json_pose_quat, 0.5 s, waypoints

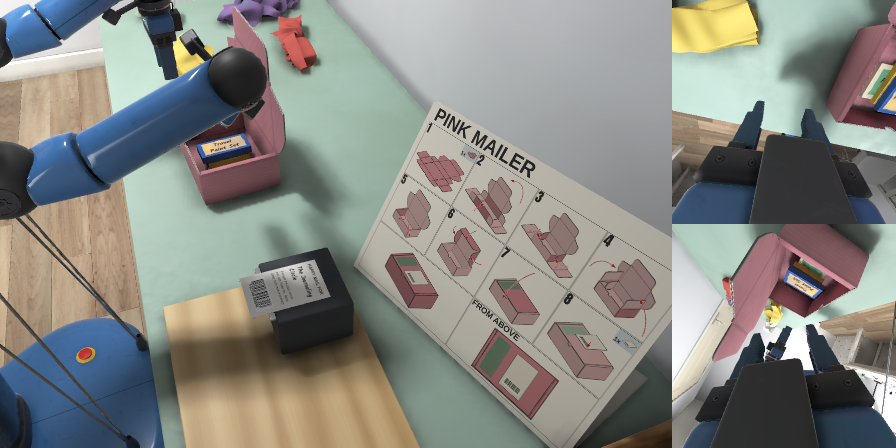R 508 -75 212, 12 79 -61, -78 -30 -55, 61. L 460 270 122, 0 0 -100, 0 -100 0, 55. Base. Camera 316 -913 713, 30 67 -68, 91 -42 0
{"right": {"position": [0.508, -0.075, 0.212], "rotation": [0.421, -0.793, 0.417, 0.143], "gripper": 0.061}, "left": {"position": [0.460, 0.270, 0.122], "rotation": [0.001, -1.000, 0.002, 0.000], "gripper": 0.055}, "base": [0.000, 0.000, 0.000]}

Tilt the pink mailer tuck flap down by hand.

{"right": {"position": [0.557, -0.086, 0.247], "rotation": [0.504, -0.601, 0.489, 0.381]}, "left": {"position": [0.461, 0.270, 0.121], "rotation": [0.002, -1.000, 0.002, 0.001], "gripper": 0.054}}
